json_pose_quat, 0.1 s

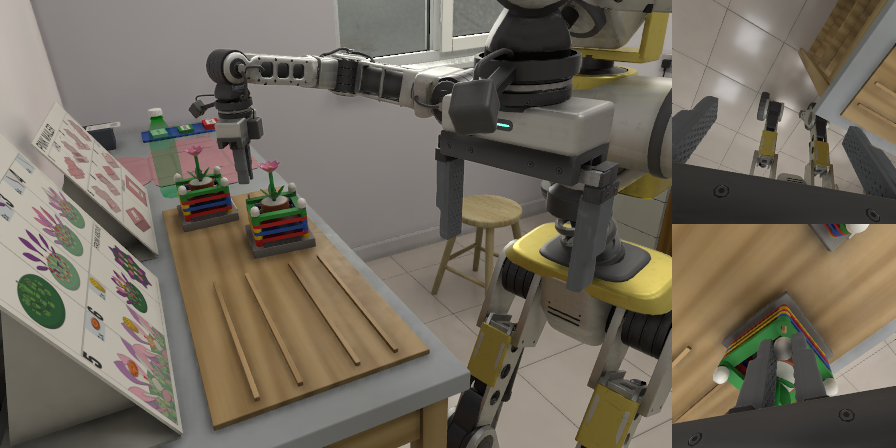R 354 -510 1028, 0 0 -100, -72 -69 0, 15. L 447 140 1152, 0 0 -100, 0 -100 0, 110. Base. Camera 770 339 1355, -54 -72 -43, -78 62 -7
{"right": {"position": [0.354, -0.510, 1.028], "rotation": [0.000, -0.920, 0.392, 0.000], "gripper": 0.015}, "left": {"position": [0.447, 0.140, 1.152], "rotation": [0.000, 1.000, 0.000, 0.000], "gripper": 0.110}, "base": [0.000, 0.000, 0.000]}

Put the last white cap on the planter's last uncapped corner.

{"right": {"position": [0.354, -0.510, 1.023], "gripper": 0.000}}
